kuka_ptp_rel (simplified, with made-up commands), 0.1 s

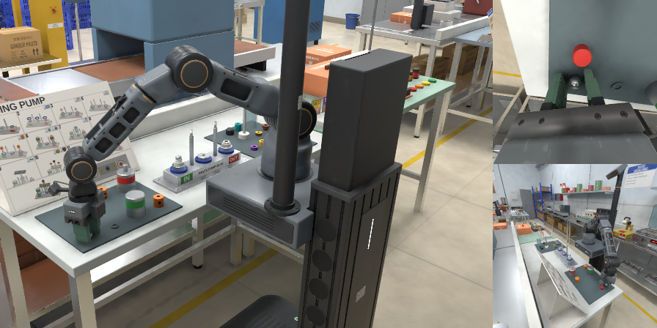R joints -65 56 78 0 46 41, 294 492 17, 0 0 -100, 40 -92 0, 31. Torso joints 510. Base. Camera -704 1056 730, 59 -69 -43, -75 -66 4

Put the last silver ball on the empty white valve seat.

PTP_REL {A1 0.00, A2 0.07, A3 -0.02, A4 0.00, A5 -0.02, A6 0.00}
GRIP(14.5)
